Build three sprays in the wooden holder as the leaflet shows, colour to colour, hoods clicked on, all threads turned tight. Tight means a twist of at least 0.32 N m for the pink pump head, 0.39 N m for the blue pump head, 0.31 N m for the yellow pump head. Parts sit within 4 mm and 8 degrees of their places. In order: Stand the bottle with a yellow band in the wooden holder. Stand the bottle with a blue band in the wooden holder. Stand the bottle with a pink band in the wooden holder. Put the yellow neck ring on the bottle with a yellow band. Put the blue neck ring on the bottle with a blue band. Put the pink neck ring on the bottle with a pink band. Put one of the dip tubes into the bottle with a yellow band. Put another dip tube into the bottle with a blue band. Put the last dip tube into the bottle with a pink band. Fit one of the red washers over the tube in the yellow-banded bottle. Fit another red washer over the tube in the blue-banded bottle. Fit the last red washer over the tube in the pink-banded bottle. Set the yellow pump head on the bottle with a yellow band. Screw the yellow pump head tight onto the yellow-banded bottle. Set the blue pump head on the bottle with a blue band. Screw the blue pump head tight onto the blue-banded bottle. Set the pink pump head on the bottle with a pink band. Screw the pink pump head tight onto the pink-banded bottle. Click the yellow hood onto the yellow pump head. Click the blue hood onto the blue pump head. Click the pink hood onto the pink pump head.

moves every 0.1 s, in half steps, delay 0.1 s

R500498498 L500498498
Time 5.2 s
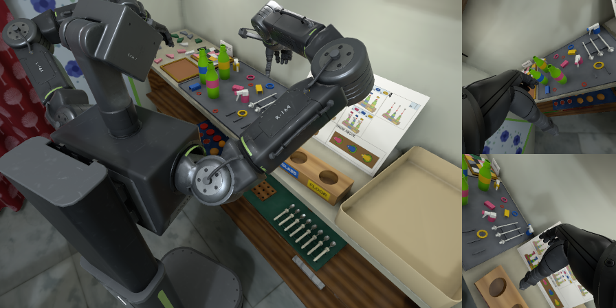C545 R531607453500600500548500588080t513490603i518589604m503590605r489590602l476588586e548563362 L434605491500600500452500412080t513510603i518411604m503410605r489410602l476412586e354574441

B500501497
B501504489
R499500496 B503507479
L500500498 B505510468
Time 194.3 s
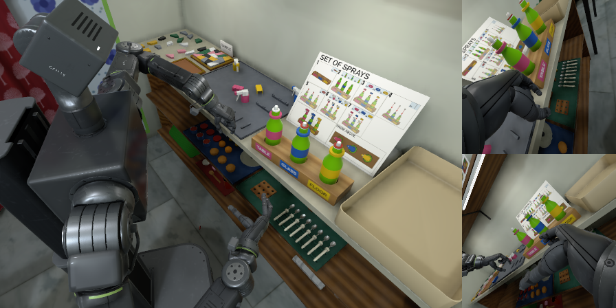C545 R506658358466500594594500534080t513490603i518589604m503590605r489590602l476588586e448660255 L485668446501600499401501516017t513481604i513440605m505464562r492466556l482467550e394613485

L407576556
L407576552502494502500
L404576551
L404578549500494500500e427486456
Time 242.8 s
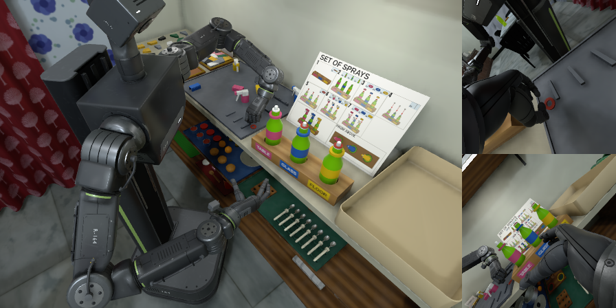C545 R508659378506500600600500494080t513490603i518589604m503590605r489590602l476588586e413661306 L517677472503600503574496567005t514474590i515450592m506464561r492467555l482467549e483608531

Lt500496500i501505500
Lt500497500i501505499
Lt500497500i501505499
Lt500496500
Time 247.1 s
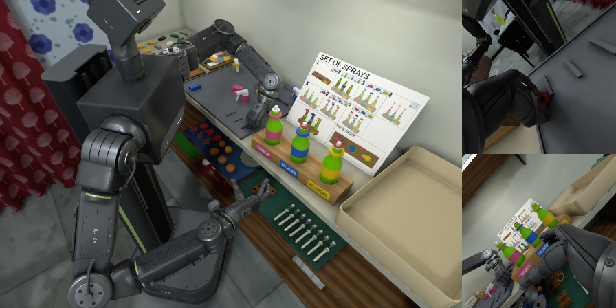C545 R508659378507500600600500493080t513490603i518589604m503590605r489590602l476588586e413661306 L517684472503600503574496567010t514477591i515446592m506463557r492467551l482467546e485610529

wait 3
L498498500
L498496500
hold
L498494498
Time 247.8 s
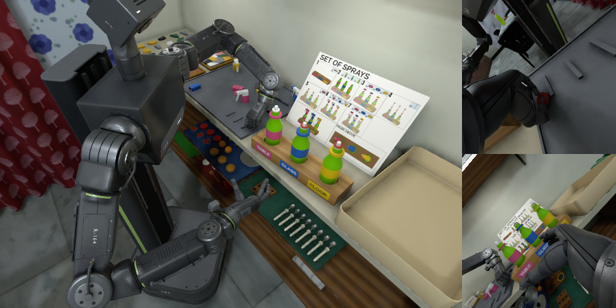C545 R508659378507500600600500493080t513490603i518589604m503590605r489590602l476588586e413661306 L517683472503600503574496567010t514477591i515446592m506463556r491466551l482466546e485610529

hold
L498494500
hold
L500496500
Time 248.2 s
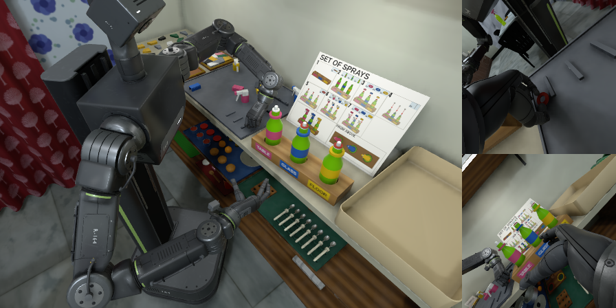C545 R508659378507500600600500493080t513490603i518589604m503590605r489590602l476588586e413661306 L517683472503600503574496567010t514477591i515446592m506463556r491466551l482466546e485609530

L500496500
hold
L498496498
hold
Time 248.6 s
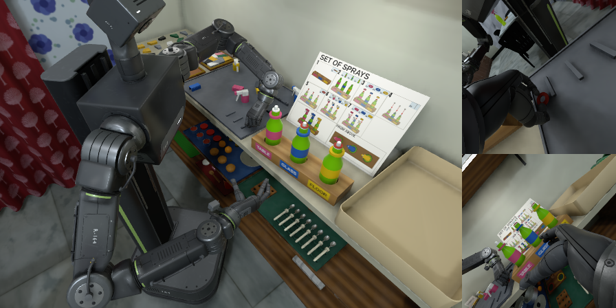C545 R508659378507500600600500493080t513490603i518589604m503590605r489590602l476588586e413661306 L517682472503600503574496567010t514477591i515446592m506463556r491466551l482466546e485609530

hold
hold
L498478500500496500500
L500454498500492500500
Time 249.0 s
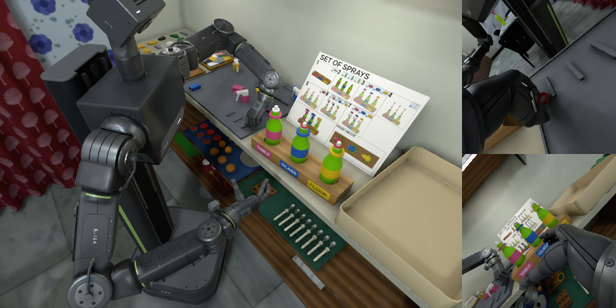C545 R508659378507500600600500493080t513490603i518589604m503590605r489590602l476588586e413661306 L517681472503600503574496567010t514477591i515446592m506463556r491466551l482466546e485609530

L501426490500484500500
L503410481500478502500
L507396467501468504500
L511390454499462504500
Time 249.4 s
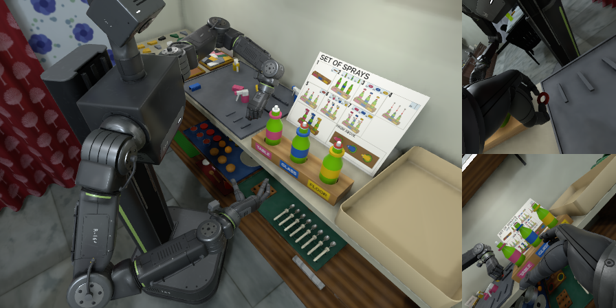C545 R508659378506500600600500494080t513490603i518589604m503590605r489590602l476588586e413661307 L518667469502600503565496576010t514477590i515446592m506463556r491466551l482466546e481607532

L514386445499458504500t500498499i501504498r500499499
L514388441499458504500t500497499i501505498l500500499e511472492
L516390441499456504500t500496499i501506498m500500499r500499498
L519394439497456505500l500500498
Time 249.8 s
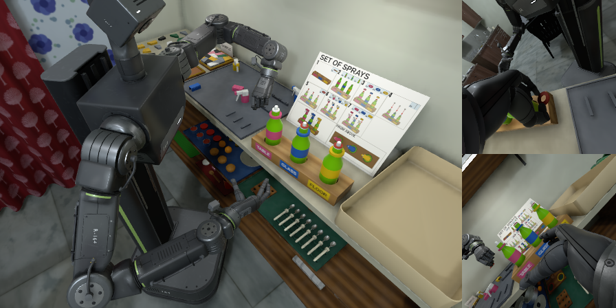C545 R508659378506500600600500494080t513490603i518589604m503590605r489590602l476588586e413661307 L521647459499600503543497590010t514477591i515446592m506463556r491465550l482466545e483603531

L529406435497458505500m500499498
L540420429497464505500l500499499
L552446428498470502500
L556472431498476502500
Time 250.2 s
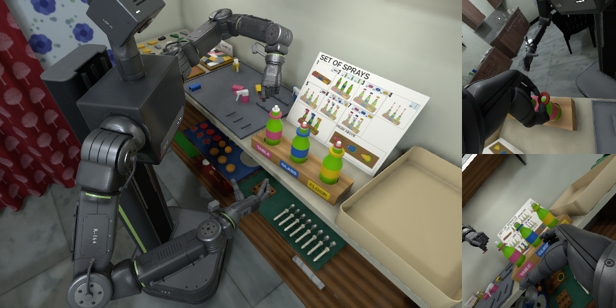C545 R508659378507500600600500493080t513490603i518589604m503590605r489590602l476588586e413661307 L527632447496600502522499598010t514477591i515446592m506462554r491465549l481465544e491597525

L549498446498484500500e545480463
L533516465
L517518481498496498500
L505510493
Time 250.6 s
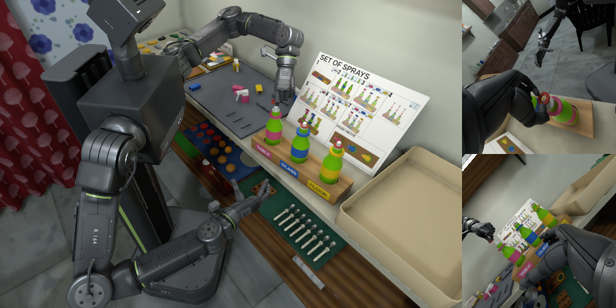C545 R508659377507500600600500493080t513490603i518589604m503590605r489590602l476588586e413661307 L535633440495600501515500599010t514477591i515446592m506462554r491465549l481465544e497595520

Lt500497498i500504498
L498500500t500498499m500501501r500500501l501501501
Lm500501502
Ll501501502
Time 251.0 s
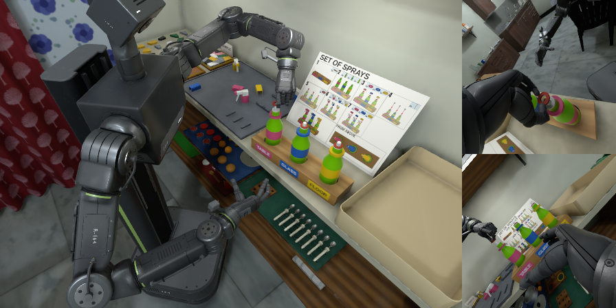C545 R508659378507500600600500493080t513490603i518589604m503590605r489590602l476588586e413661307 L535634440495600500514500599010t514477591i515446592m506463555r491465549l482466545e497595520

L500500500499500494500r500500501
L500504500499500490500
L500512500
L498520500
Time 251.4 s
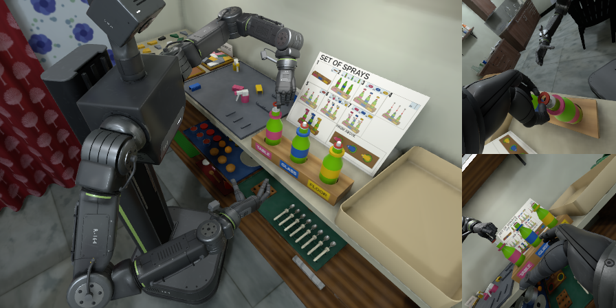C545 R508659378507500600600500493080t513490603i518589604m503590605r489590602l476588586e413661307 L535635440499600500514500599010t514477591i515447592m506463556r492465551l482466546e497595521

L498524500
L498524500
L498518500
hold
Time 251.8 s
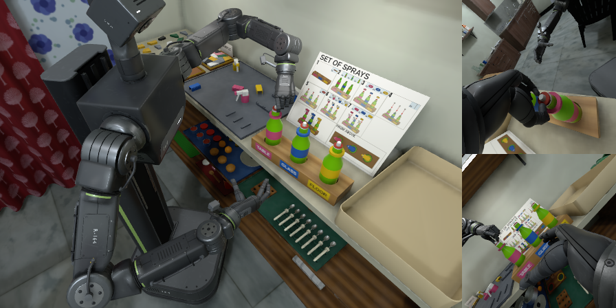C545 R508659378507500600600500493080t513490603i518589604m503590605r489590602l476588586e413661307 L535639440500600500514500599010t514477591i515447592m506463556r492465551l482466546e497597521

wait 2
L498500498t500499499i500502499
Lt500500501i500501500
L498498500t500501500i500499500
L498496500t500502500i500498500
L498492500t500503500i500497500
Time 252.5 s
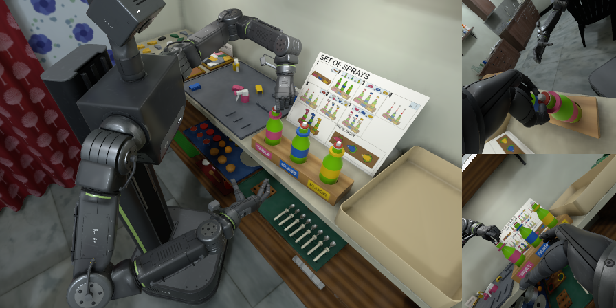C545 R508659378507500600600500493080t513490603i518589604m503590605r489590602l476588586e413661307 L535639440500600500514500599011t514478591i515446591m506463556r492465551l482466546e497597521

L498484500t499507501i499492500m500500503r500500502l500500501
L498472500t499507500i499491500m500500504
L498462500t499505499m500500504l500500501
L498458498m500500503r500500502l500500501
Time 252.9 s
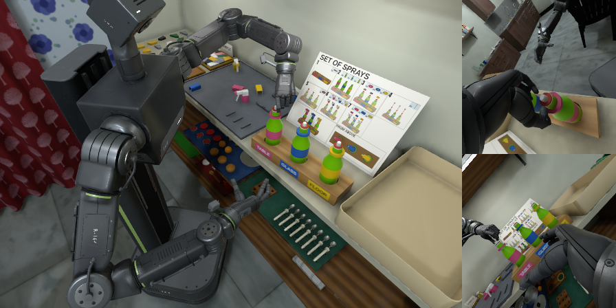C545 R508659378507500600600500493080t513490603i518589604m503590605r489590602l476588586e413661307 L535636440500600500514500599022t513485592i514438592m506463559r492465552l482466547e497596521

L498458498l500500501
L498462500l500500501
L496468501m500500501r500500501l500500501e499484496
L496480501r500501501l500500501
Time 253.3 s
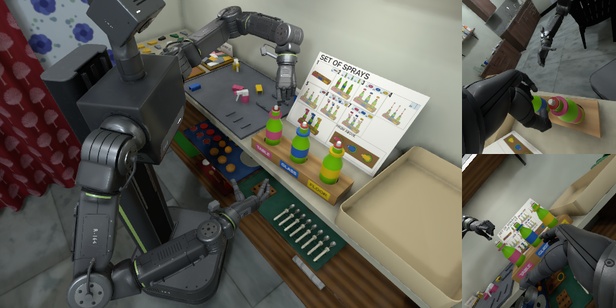C545 R508659378507500600600500493080t513490603i518589604m503590605r489590602l476588586e413661307 L535629439500600500514500599024t513486591i514436591m506463562r492465554l482466548e497594520

Ll500500501
hold
Lr500501501
hold
hold
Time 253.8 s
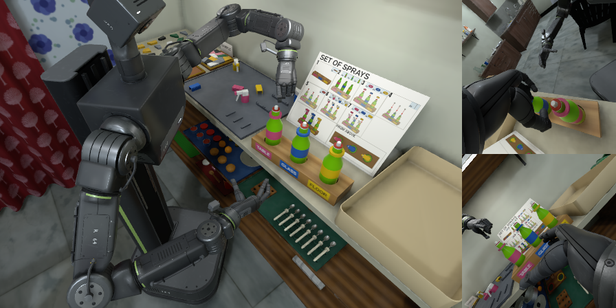C545 R508659378507500600600500493080t513490603i518589604m503590605r489590602l476588586e414661306 L535627440500600500514500599024t513486591i514436591m506463562r492467556l482466549e496593520

Lt501501503i500497504m499500503
L498498500t501507510i501489511m499496519
Lt501516513i502481513m499477537l501501501
Lt500521509i504480507m500456537
Lt500516503i505490502m499453522
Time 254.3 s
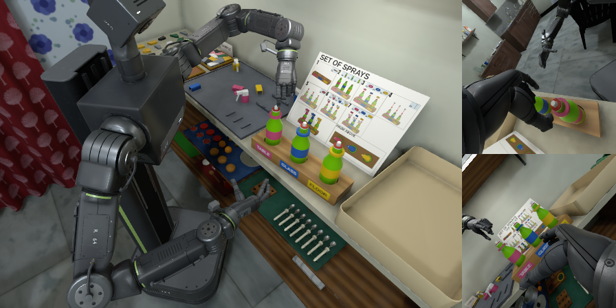C545 R508659378507500600600500493080t513490603i518589604m503590605r489590602l476588586e413661306 L535627440500600500514500599060t514502604i515415605m504443599r492467556l482467550e496593520

Lt499508499i504495499m502470505
Lt499503499m501485500
Li501499500
hold
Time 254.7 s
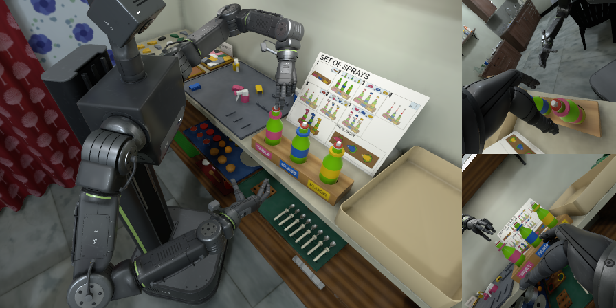C545 R508659378507500600600500493080t513490603i518589604m503590605r489590602l476588586e413661306 L535627440500600500514500599080t513510603i519413605m505411605r492467556l482467550e496593520

hold
hold
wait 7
R524500498500504500500 L501492520500496500500t500491501i500506501m500504500
R552500498500510500500 L506486544500492500500t500486501i500512501m500510500
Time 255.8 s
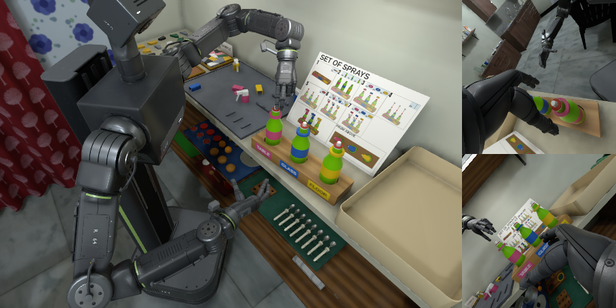C545 R509659377507500600600500493080t513490603i518589604m503590605r489590602l476588586e414662306 L535627440500600500514500599080t513508604i520412605m505411605r492467556l482467550e496593521

R576500497500514500500 L513490571500480500500t500485501i500514501m500512500
R589500497500516500500 L516502593502468500500t499493500i500512500m500511500
R594502496500518500500 L518514610502458500500t499494500i500504500m500511500
R594502496500518500500 L518522623502456500500t500496500i500504500m500505500
